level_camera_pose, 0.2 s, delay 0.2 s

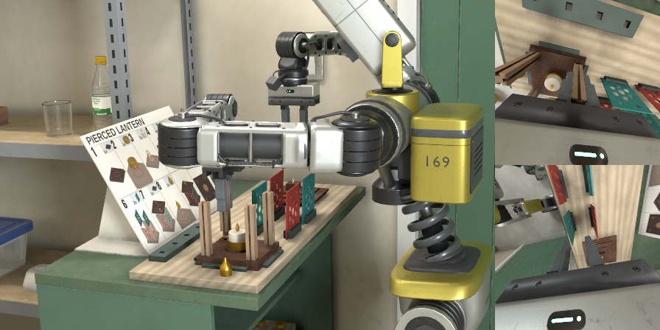R 96 366 1858, 0 100 0, -93 0 37, 29. L -68 475 1678, 0 100 0, 37 0 93, 18. Base. Camera 1440, -1 23 97, 100 4 0
R524591715500600500407500537029 L483619669500600500537500593018 B500500500

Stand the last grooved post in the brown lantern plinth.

L483620669500600500538500593000
